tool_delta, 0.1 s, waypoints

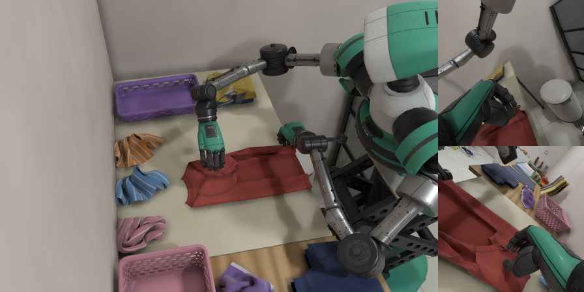R -6 956 920, 2 100 0, 22 0 -98, 23, tips 15 28 124, 21 66 125, 4 66 125, -12 67 121, -28 68 109. L 245 964 1007, -6 95 31, 18 31 -93, 0, tips 16 -42 123, 21 -56 125, 4 -54 125, -13 -51 122, -27 -53 109. Base. Camera 1772, 0 69 72, 100 0 0

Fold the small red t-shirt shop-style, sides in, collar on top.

R500499499501500500507t500496500i500503500m500504500r500503500l500504500 L500500500500500500501t501495498i499503498m499500499r500500500l500500500 B500500499
